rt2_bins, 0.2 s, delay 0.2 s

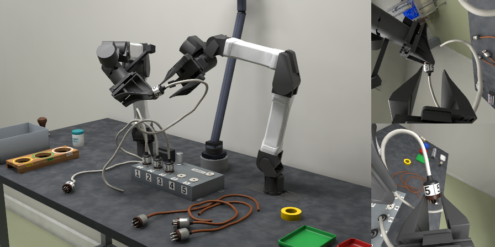R 364 64 346, 9 85 -52, 80 25 55, 31. L 285 49 345, 97 9 -24, -24 60 -76, 47. Camera 1538 1267 692, -71 -65 -25, -67 74 -2

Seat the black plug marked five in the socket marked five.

0 128 128 128 128 128 128 185 136 136 128 124 123 134 97
